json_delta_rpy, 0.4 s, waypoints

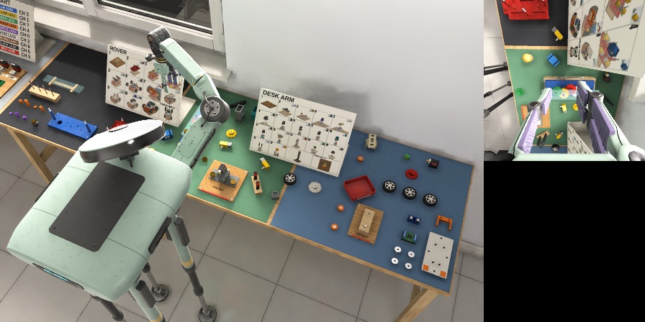R 677 200 314, 0 0 -100, 100 1 0, 44. Base. Camera -420 -670 1669, 51 26 -82, 41 -91 -3

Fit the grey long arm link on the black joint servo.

{"arm": {"position": {"x": 51.5, "y": -68.3, "z": -31.2}, "rotation": {"roll": -0.1, "pitch": 0.0, "yaw": -26.0}}}
